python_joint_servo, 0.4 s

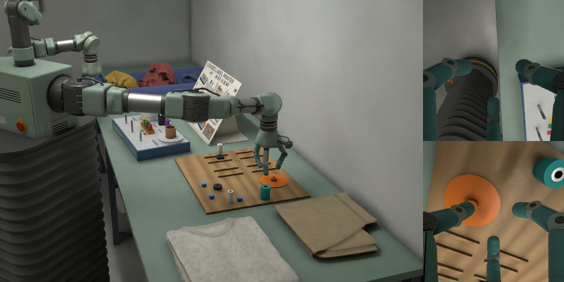R joints 86 70 -97 46 -113 95 -7, 444 -699 82, 3 -3 -100, -70 71 -4, 54, tips 0 -35 147, 30 18 146, -30 17 147. L joints 91 37 -88 73 -127 113 -16, 596 269 157, 0 0 -100, 96 -26 0, 61, tips 0 39 146, 33 -19 146, -34 -19 146. Torso joints 369. Base. Camera -1019 -1344 866, 79 47 -40, 52 -86 0
right.servo_j([1.502, 1.216, -1.688, 0.799, -1.977, 1.654, -0.130])
right.gripper.move(0.054)
right.move_thumb(0.000, -0.035, 0.147)
right.move_index(0.030, 0.018, 0.146)
right.move_middle(-0.030, 0.017, 0.147)
left.servo_j([1.594, 0.643, -1.541, 1.275, -2.216, 1.976, -0.283])
left.gripper.move(0.061)
left.move_thumb(0.000, 0.039, 0.146)
left.move_index(0.033, -0.019, 0.146)
left.move_middle(-0.034, -0.019, 0.146)
torso.move(0.369)
base.move(0.000, 0.000, 0.000)

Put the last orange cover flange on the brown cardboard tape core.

right.servo_j([1.507, 1.213, -1.690, 0.806, -1.985, 1.658, -0.120])
right.move_middle(-0.031, 0.018, 0.147)
left.servo_j([1.591, 0.643, -1.541, 1.260, -2.213, 1.971, -0.295])
left.gripper.move(0.062)
left.move_index(0.034, -0.019, 0.146)
base.move(-0.038, -0.065, 0.109)
